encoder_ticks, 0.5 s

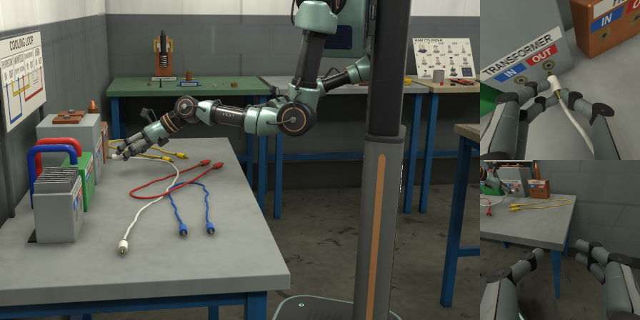R joints -38 40 110 122 -23 -11, 393 -261 70, 74 57 -36, 63 -78 6, 49, tips 0 -34 145, 12 32 147, -12 32 147. L joints 2 3 94 -18 -45 91, 607 314 54, 77 25 -59, 4 -93 -36, 7, tips 0 8 144, 12 -23 146, -12 -9 143. Torso joints 811. Base. Camera -194 1703 487, 30 -92 -27, -95 -31 1
1613,2502,3294,3432,1791,1919,49,0,-34,145,12,32,147,-12,32,147,2067,2083,3117,1841,1536,3078,7,0,8,144,12,-23,146,-12,-9,143,811,0,0,2048

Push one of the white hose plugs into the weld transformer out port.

1612,2502,3294,3433,1791,1918,49,0,-34,146,12,32,147,-12,32,147,2098,2098,3094,1884,1519,3045,0,0,-5,138,12,-23,146,-12,12,131,811,0,0,2048
